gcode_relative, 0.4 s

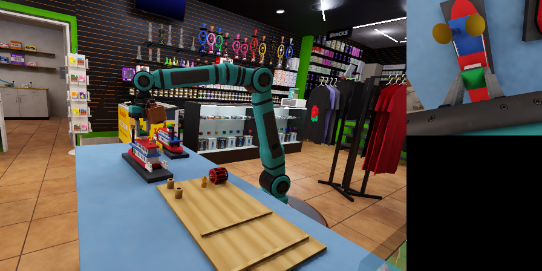R 769 -232 145, 0 0 -100, -100 0 0, 34. Camera 1092 627 344, -59 -78 -21, -80 59 7

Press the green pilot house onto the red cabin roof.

G91 G1 X-0.2 Y-0.2 Z-14.1 A0.0 B0.0 C0.0 S22.7
